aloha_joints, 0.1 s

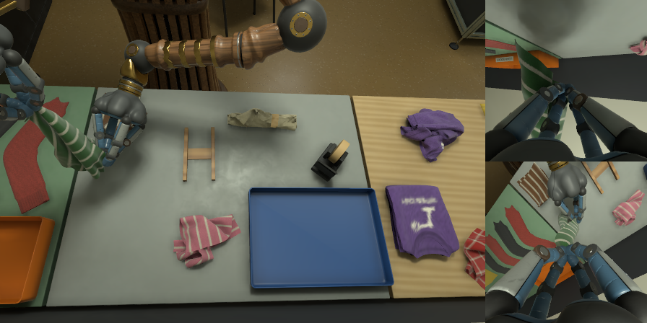R joints 38 103 -98 113 98 -77 69, 615 -101 379, 0 1 -100, 100 8 0, 0, tips 0 -9 179, 11 -1 178, 2 10 177, -8 2 179. L joints 36 57 -129 114 151 73 -125, 622 -49 145, 87 -31 -38, -2 76 -65, 0, tips 0 8 183, 11 -2 183, 1 -10 184, -12 1 183. Torso joints 478. Base. Camera 890 266 800, -37 7 -93, 1 100 7
[0.636, 0.996, -2.258, 1.998, 2.636, 1.276, -2.186, 0.00, 0.000, 0.008, 0.183, 0.011, -0.002, 0.183, 0.001, -0.010, 0.184, -0.012, 0.001, 0.183, 0.661, 1.789, -1.716, 1.969, 1.714, -1.346, 1.196, 0.00, 0.000, -0.009, 0.179, 0.011, -0.001, 0.178, 0.002, 0.010, 0.177, -0.008, 0.002, 0.179, 0.478, 0.000, 0.000, 0.000]

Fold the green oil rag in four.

[0.684, 1.088, -2.310, 2.042, 2.626, 1.150, -2.169, 0.00, 0.000, -0.026, 0.162, -0.032, 0.000, 0.150, 0.000, 0.036, 0.151, 0.031, 0.000, 0.151, 0.665, 1.787, -1.716, 1.968, 1.712, -1.346, 1.188, 0.00, 0.000, 0.015, 0.162, -0.022, 0.000, 0.153, 0.000, -0.021, 0.154, 0.026, 0.000, 0.152, 0.478, 0.000, 0.000, 0.000]
